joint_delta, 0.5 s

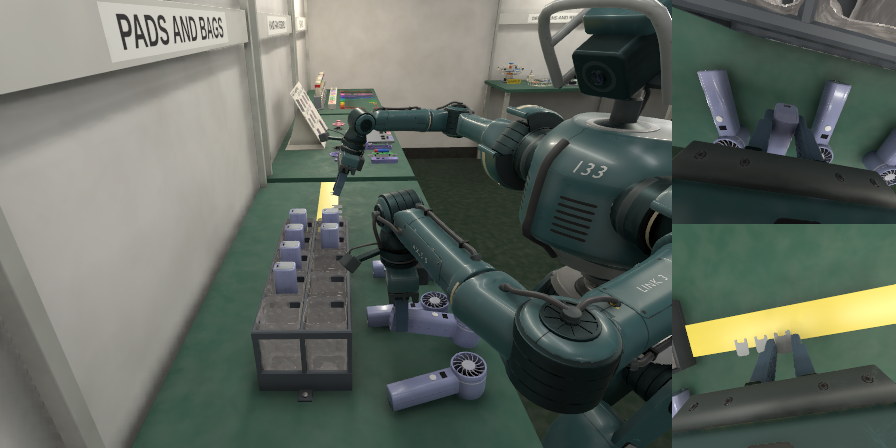R joints 125 94 -120 105 82 -76 20, 419 -510 913, 33 -5 -94, -14 -99 0, 22. L joints 85 22 -85 103 89 -95 70, 397 36 881, -6 2 -100, -19 -98 0, 29. Torso joints 320. Base. Camera 592 571 1351, -14 -88 -45, -99 16 -2

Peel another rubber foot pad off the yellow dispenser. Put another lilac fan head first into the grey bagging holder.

R512360550528574447584494 L603537541571424509528491 T499 B500500500
